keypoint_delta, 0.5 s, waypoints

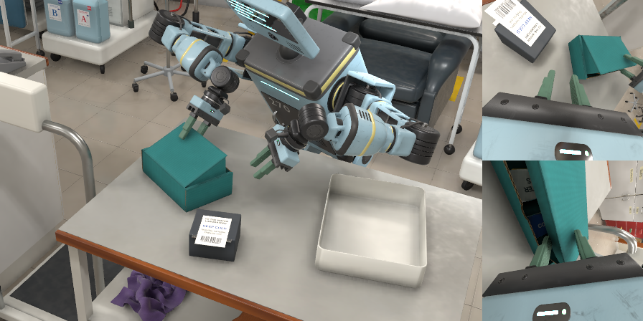R -112 1000 1636, -49 76 -43, -58 -66 -48, 45. L 86 930 1380, -62 78 12, -22 -31 92, 30. Base. Camera 1114, 3 55 84, 100 -5 0

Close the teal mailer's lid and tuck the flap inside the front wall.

R500503501499498498504504501 L500500500 B500500500
